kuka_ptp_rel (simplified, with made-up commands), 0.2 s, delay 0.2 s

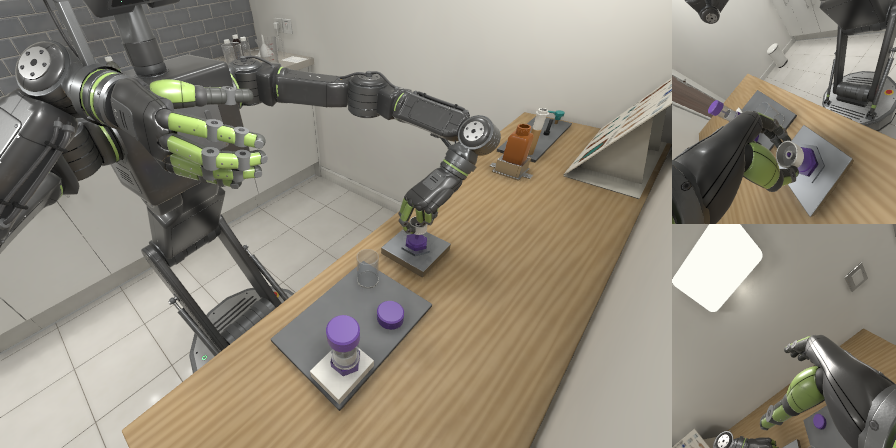R joints 82 49 -43 128 -131 80 -43, 498 -119 1314, 55 80 -22, 81 -58 -11, 96, tips 15 -12 123, 21 106 124, 4 106 125, -13 107 122, -28 104 102. L joints 85 27 -87 39 122 -98 -105, 560 223 956, -1 0 -100, 47 88 -1, 34, tips 15 -20 124, 23 -70 125, 6 -69 125, -10 -43 55, -22 -42 51. Torso joints 437. Base. Camera 801 -327 1452, -51 57 -64, 78 63 -7

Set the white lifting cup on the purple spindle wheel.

L: PTP_REL {A1 -0.24, A2 1.56, A3 0.46, A4 2.30, A5 0.12, A6 1.88, A7 2.99}
L: GRIP(34.8)
L: SET_thumb({thumb_x -0.1, thumb_y 9.2, thumb_z 1.1})
L: SET_index({index_x 0.3, index_y -8.1, index_z 1.1})
L: SET_middle({middle_x 0.0, middle_y -3.2, middle_z 0.2})
